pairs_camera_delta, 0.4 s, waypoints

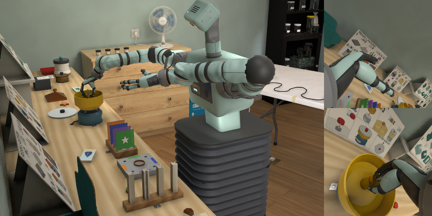R -398 -70 2062, 4 94 34, -99 -1 14, 32, tips 14 17 105, 18 63 105, 3 61 105. L -107 -113 1403, -64 -20 74, 71 -53 47, 81, tips 13 10 103, 18 -89 104, 3 -89 105. Base. Camera 783, -2 -94 -34

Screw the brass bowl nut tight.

R: position x=-1 y=-2 z=+0 rotation rx=-1.5 ry=-47.3 rz=-16.1 grip=+1 thumb thumb_x=-1 thumb_y=+1 thumb_z=+0 index index_x=+0 index_y=-1 index_z=+0 middle middle_x=+1 middle_y=-1 middle_z=+0 | L: position x=+0 y=+0 z=+0 rotation rx=+0.0 ry=-0.1 rz=+0.0 | base forward=+0 left=+0 turn_left=+0.0
